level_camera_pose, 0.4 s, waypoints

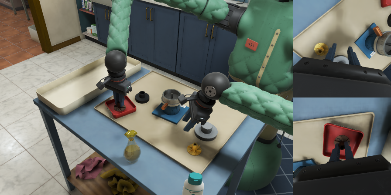R -126 676 842, -1 100 0, -83 0 55, 16. L 145 636 664, -33 93 15, 2 -15 99, 36. Camera 715, -1 61 79, 100 1 0
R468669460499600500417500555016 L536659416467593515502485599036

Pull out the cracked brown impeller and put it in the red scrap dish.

R468670460500600500417500555000 L539659408480598506475489596036
